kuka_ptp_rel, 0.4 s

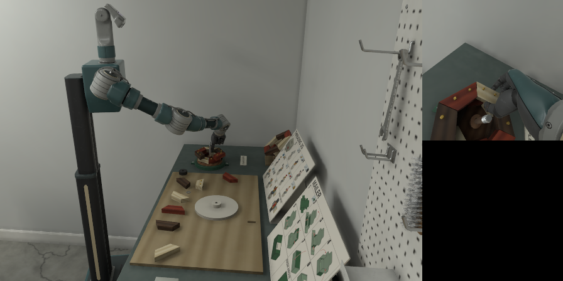R joints 60 2 -79 48 96 -53 -41, 553 172 932, -21 6 -98, 24 97 1, 17, tips 16 24 124, 15 68 125, 6 45 63, -10 43 56, -22 42 51. Torso joints 871. Base. Camera 328 -1614 1648, 11 93 -35, 99 -12 0

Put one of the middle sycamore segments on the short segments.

PTP_REL {A1 0.00, A2 0.07, A3 -0.02, A4 0.15, A5 -0.04, A6 0.03, A7 0.09}
GRIP(21.2)
SET_thumb({thumb_x -1.0, thumb_y -18.9, thumb_z 4.1})
SET_index({index_x -1.8, index_y 16.8, index_z 4.3})
